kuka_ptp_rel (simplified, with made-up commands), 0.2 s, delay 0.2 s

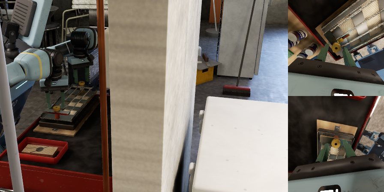R joints 155 37 -99 120 -58 88 146, 379 -131 115, 0 0 -100, -91 -41 0, 45. L joints 133 42 -74 122 114 -105 -142, 377 165 115, 0 0 -100, -72 -69 0, 45. Torso joints 385. Base. Camera 1052 -1462 798, -20 89 -40, 98 22 1

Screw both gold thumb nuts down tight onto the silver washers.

R: PTP_REL {A1 2.79, A2 1.86, A3 1.69, A4 -2.68, A5 3.17, A6 4.58, A7 -2.50}
L: PTP_REL {A1 3.17, A2 1.48, A3 1.90, A4 -2.83, A5 3.66, A6 -3.92, A7 -1.99}
